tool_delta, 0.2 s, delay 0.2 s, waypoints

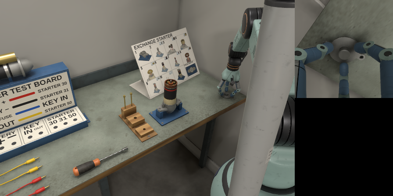R 431 721 1034, 0 100 0, -73 0 68, 42, tips 0 -29 146, 25 14 146, -25 14 145. Base. Camera 744, 0 59 81, 100 1 0

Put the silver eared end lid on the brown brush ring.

R501500500500500500495t500503500i497499501m502499501 B500500500
